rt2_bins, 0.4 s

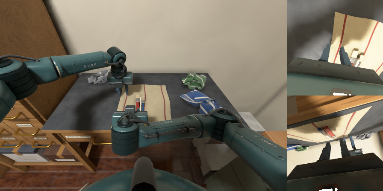R 422 43 924, 84 0 -55, 0 100 0, 30. L 582 108 892, 14 0 -99, 0 -100 -1, 30. Base. Head 0 42. Camera 113 0 1290, 74 0 -67, 0 -100 0

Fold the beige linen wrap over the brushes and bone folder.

0 125 172 110 127 176 129 186 152 127 129 128 109 128 185 128 128 128 128 128
